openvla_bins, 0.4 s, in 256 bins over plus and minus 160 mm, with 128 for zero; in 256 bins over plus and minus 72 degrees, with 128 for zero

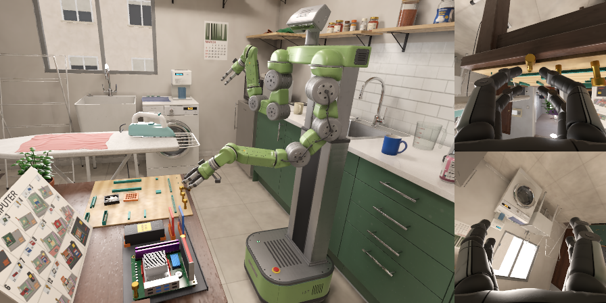R 23 -511 1847, -47 34 81, -56 59 -58, 126, tips 18 -74 147, 18 74 147, -18 74 147, -18 -74 147. L -188 146 1293, -79 55 27, -9 34 -94, 27, tips 18 21 147, 18 -21 146, -18 -21 146, -18 22 146. Base. Camera 1381, 4 -94 -34

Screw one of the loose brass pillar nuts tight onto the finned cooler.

128 128 128 128 128 128 255 128 128 128 128 128 128 128 128 128 128 128 128 128 141 134 129 127 130 54 128 128 128 128 128 128 128 128 128 128 128 128 128 128 128
